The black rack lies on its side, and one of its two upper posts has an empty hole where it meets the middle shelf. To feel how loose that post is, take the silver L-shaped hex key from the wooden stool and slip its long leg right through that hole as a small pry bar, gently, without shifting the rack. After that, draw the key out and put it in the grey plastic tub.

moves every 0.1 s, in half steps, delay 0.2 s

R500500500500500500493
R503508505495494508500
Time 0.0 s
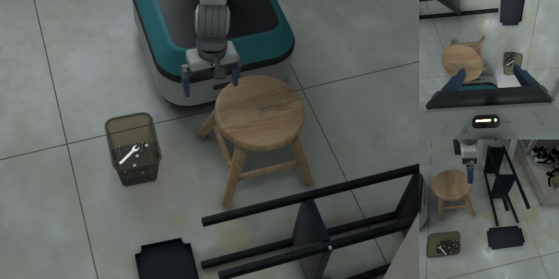C556 R505830514500600499404499471110e508714586

R508520512491484523484
R515536519481474526500
R524546523473466522482
R533554529468460509500
R542560533467454497480
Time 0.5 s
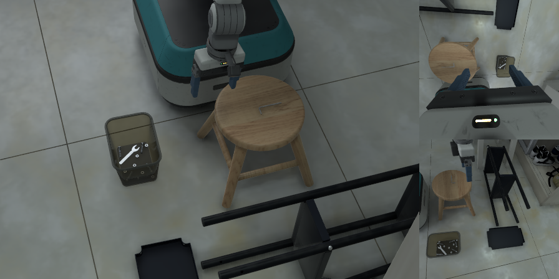C556 R508837517486598486412481457082e513712588

R541554531475460490500
R532536525485470488500
R519522514492480491500
R511520510493484493500
R516524514495484492500
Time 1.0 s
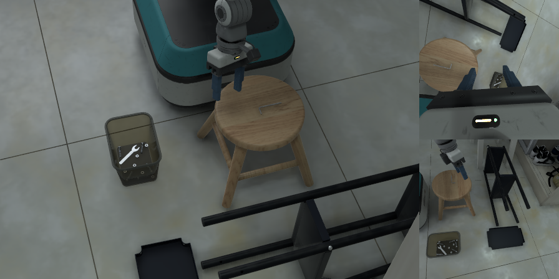C556 R516848523499594466427476436062e514712588

R521522518496484490500
R522526519498480489486
R532540527496468483500
R545558540498454478475
R552564548498446475500
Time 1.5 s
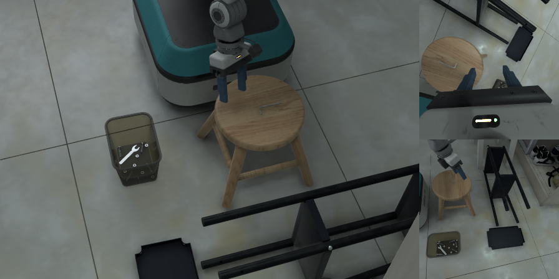C556 R522855527514592463438479425053e513716583

R553566549501442476485
R551566550502442477500
R549566552503440479496
R548564553505440478500
R544558550505442478500
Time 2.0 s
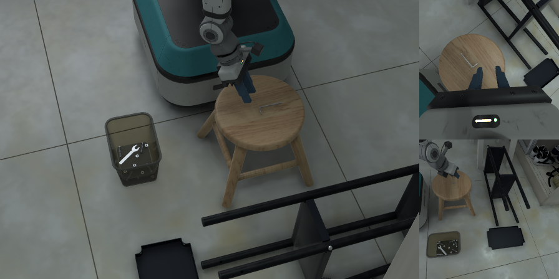C556 R535872540546586480478489403025e508730568

R536550546507448481500
R529540538509454485497
R523528528513462487500
R513518520513470491500
R505508511510484496500
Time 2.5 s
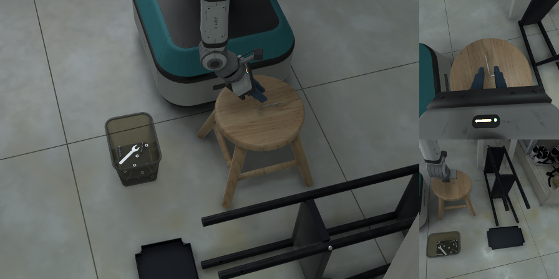C556 R544884550562578510521496402022e508747557

hold
hold
R506520498500498500497
R512538497
R512544497500496500500
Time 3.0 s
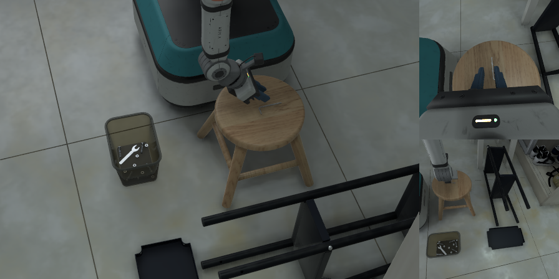C556 R545888552562576518528500404019e509750556

R508532497
R505518497
R503506501
hold
hold
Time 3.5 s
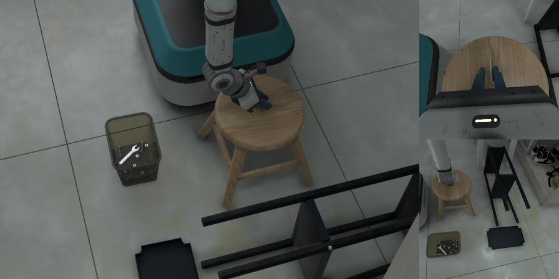C556 R547893551562576519530500404019e511757552

hold
R500500500
R500502500
R500506500
R500506500
R500506500
R500500500
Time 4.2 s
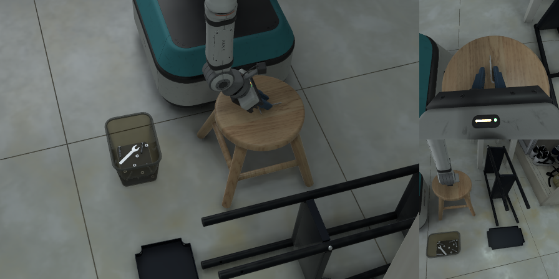C556 R547894551562576519530500404019e511758552

hold
hold
hold
hold
hold
R500500500500500500481
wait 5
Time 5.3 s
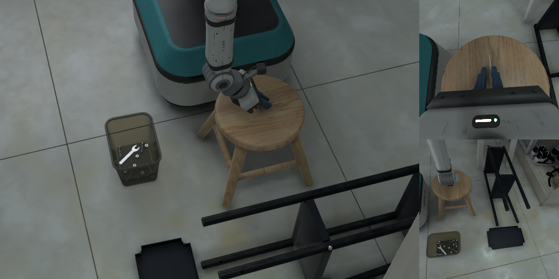C556 R547894551562576519529500404004e511758552

hold
hold
R502478485488508500500
R505454466479518501500
R507440448477528505500
R509446440484536508500
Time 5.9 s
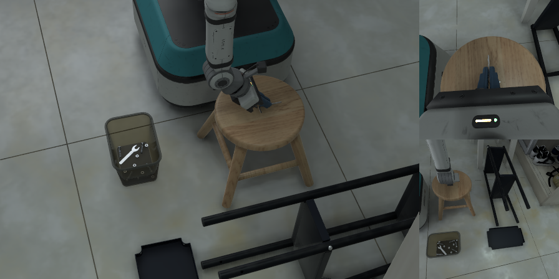C556 R547890548562578510524493403003e511753554

R511458431492548510500
R509474428500556512500
R507484425504560514500
R507484425504560514500
R508484426504560514500
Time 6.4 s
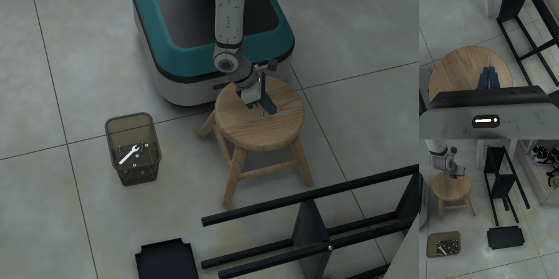C556 R549881531552583481484488402003e517741561

R506484427505560516500
R504484429505558516500
R504484429508558516500
R505484430508558516500
R505484433511556517500
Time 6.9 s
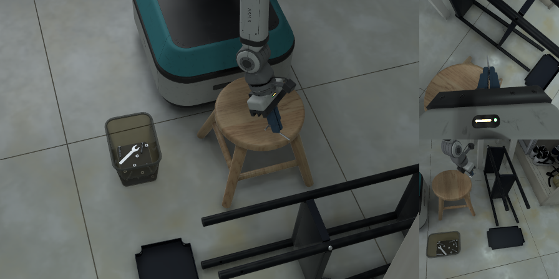C556 R551877513527590465438488422003e528737565

R503486446511546514500
R504488455514536510500
R503488460515532509500
R505490459520534506500
R506490458523536502500
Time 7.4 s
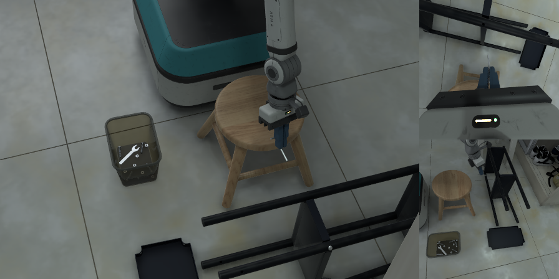C556 R552873499501596471413487453003e536740565

R508492464525532494500
R509492473524524485500
R507496481516514485500
R506502487
R505508492
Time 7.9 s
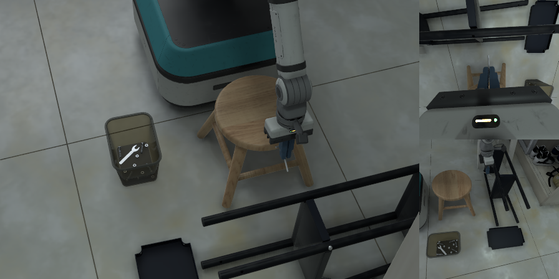C556 R554871491503599488404499471003e535747560

R501506494
hold
hold
hold
R511500495506502501500
R523502492512502504500
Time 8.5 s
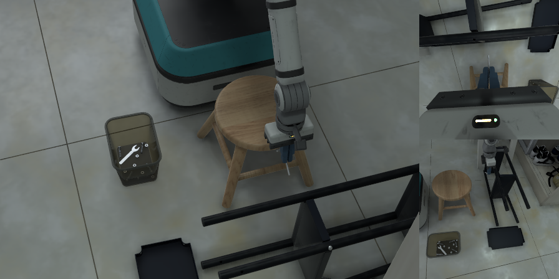C556 R554872490504599488404500471003e535749560

R536506486518500505500
R542508485520500506500
R541510483518502505500
R533510484515502505500
R518512484508500502500
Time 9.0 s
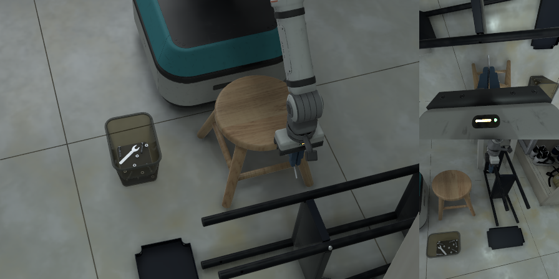C556 R562874487500600501404500472003e540760556

R509514485
R504512488
R504508491
R501506494
R502502496
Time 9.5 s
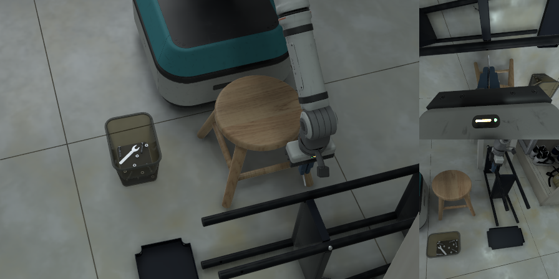C556 R566877483498600506404500472003e542769554

R501500497
hold
hold
hold
R500500500
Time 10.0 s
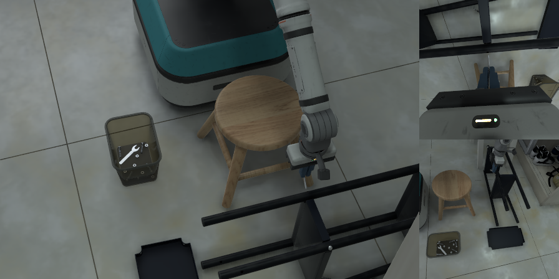C556 R566877483498600506404500472003e542770554

R501504497
R501506497
R501506497
R501502497
R501502494
R501502494
R501504497
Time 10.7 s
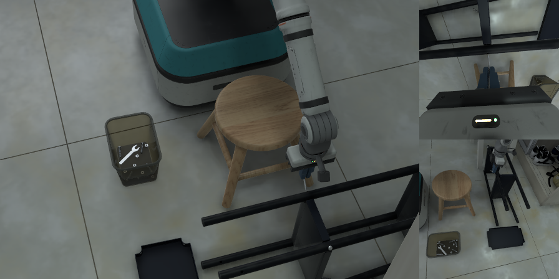C556 R566878482498600506404500472003e542772553

R501502497
R501502497
R502502496
R502504496
R500500500
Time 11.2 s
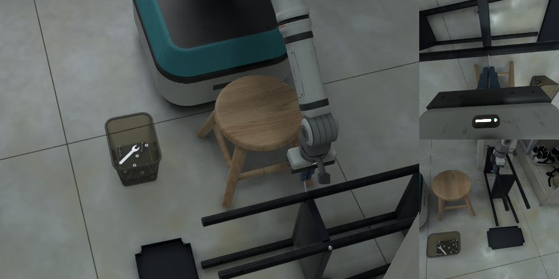C556 R566879481498600506404500472003e542773553

hold
hold
hold
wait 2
R502496506
R504492510
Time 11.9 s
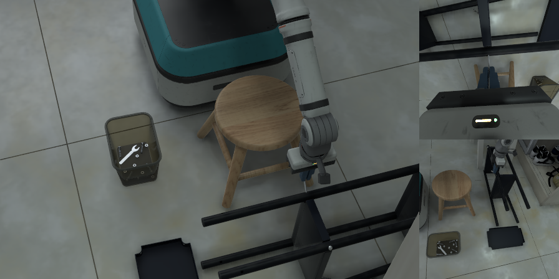C556 R566879481498600506404500472003e542773553

R503490508
R500492507
hold
R499496503
hold
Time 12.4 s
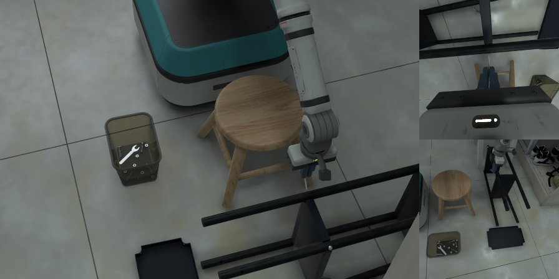C556 R567877483498600506404500472003e542770554

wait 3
R499502498
hold
R501504497
R502504496
R502504496
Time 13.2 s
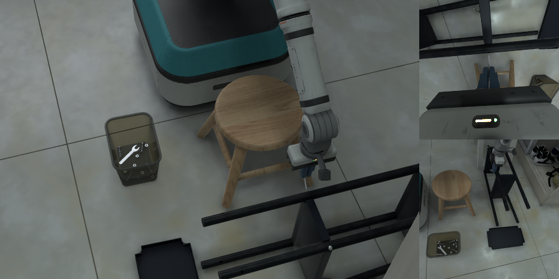C556 R566878483498600506404500472003e542771553

R501502497
R501502497
R500504496
R501502494
R502502496
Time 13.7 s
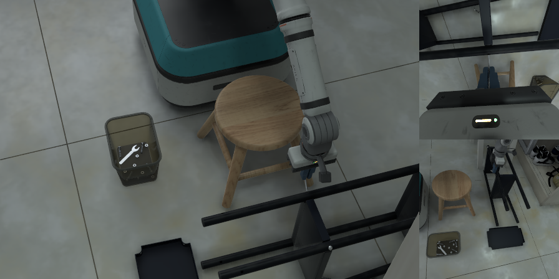C556 R567879482498600506404500472003e542773553

R502502496
R501504497
R501506494
R501508494
R502508492
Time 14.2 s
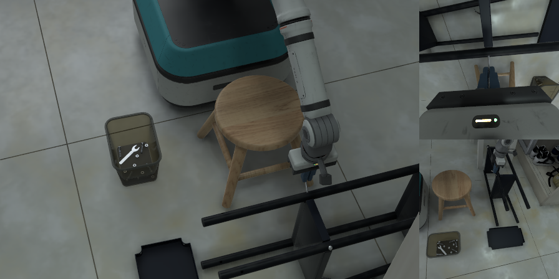C556 R567880481498600506404500472003e542775553

R502506492
R502506492
R503506493
R503506493
R501506494
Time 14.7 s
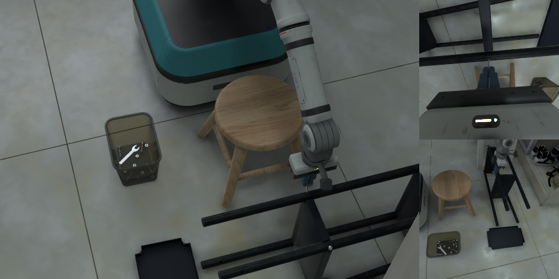C556 R568882479498600506404500472003e542779552

R500506496
R501504494
R502502496
R502504496
R501504494
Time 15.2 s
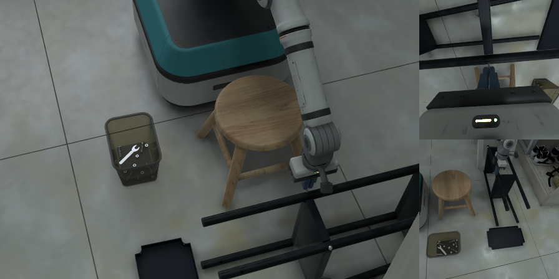C556 R568883477498600506404500472003e543782551

R503506493
R503506493
R503506493
R499506498
R498506501
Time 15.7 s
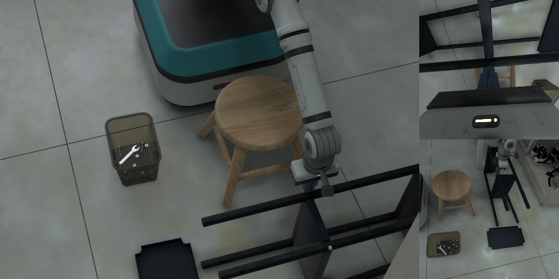C556 R569885476498600506404500472003e543786551

R500502500
R501498497
R501496497
hold
R500498500
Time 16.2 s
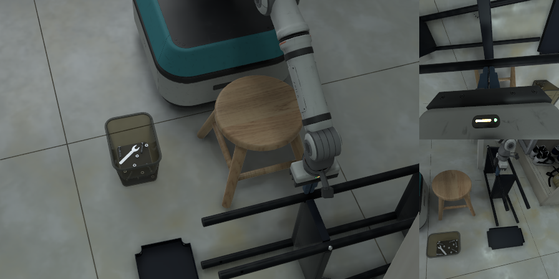C556 R569885475498600506404500472003e543787551

hold
hold
R499494506
R496490509
R497484514
R495482518
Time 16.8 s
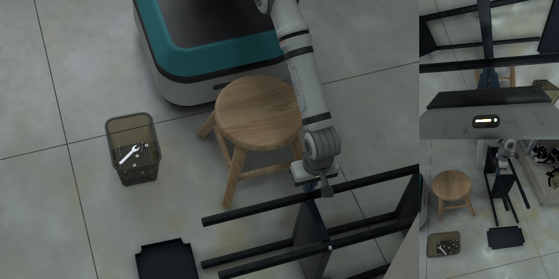C556 R568884476498600506404500472003e543784551

R494478520
R493476523
R493474523
R494472528502500499500
R493466533504502491500
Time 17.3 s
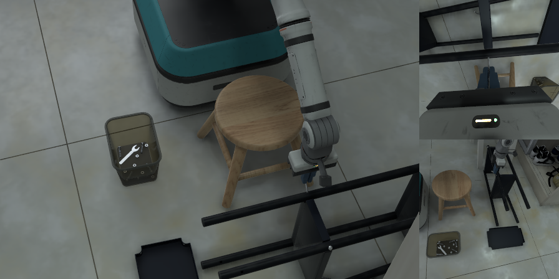C556 R567879481498600506404500472003e542773553

R488460541504504481500
R466464548499516477500
R440476550495530477500
R411492550491544482500
R392504547490554488500
